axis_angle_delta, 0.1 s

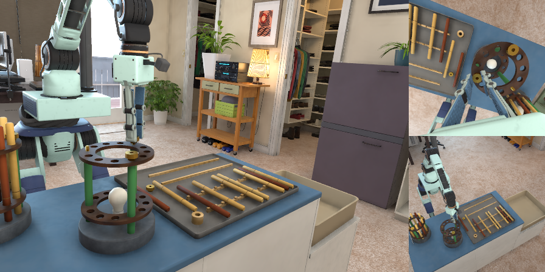R 600 -7 945, 1 1 -100, 56 -83 -1, 24. Base. Camera 1232 -363 1131, -71 66 -25, 67 74 7

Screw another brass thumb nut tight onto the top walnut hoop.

position: -0.1 -0.3 0.1; rotation: -0.02 0.02 -1.00 21.4; gripper: 0.0
base: 0.0 0.0 0.0
